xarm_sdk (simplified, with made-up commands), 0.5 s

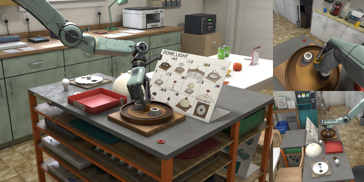R 651 -156 92, 23 -26 -94, -75 -66 0, 12, tips 19 33 149, 21 76 150, 8 52 88, -13 48 78. Base. Camera 147 -1456 606, 32 90 -31, 94 -34 -1
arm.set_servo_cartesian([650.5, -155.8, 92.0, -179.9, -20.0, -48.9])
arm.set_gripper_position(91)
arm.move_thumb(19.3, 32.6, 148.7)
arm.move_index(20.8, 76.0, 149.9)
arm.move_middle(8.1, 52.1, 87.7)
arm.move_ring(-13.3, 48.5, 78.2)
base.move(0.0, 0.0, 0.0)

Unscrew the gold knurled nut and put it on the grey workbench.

arm.set_servo_cartesian([649.6, -157.2, 92.4, -179.8, -20.0, -22.2])
arm.set_gripper_position(0)
arm.move_thumb(20.6, 47.8, 144.7)
arm.move_index(22.9, 62.6, 145.8)
arm.move_middle(8.2, 52.3, 80.0)
arm.move_ring(-13.3, 48.5, 72.0)
base.move(0.1, 0.0, 0.0)
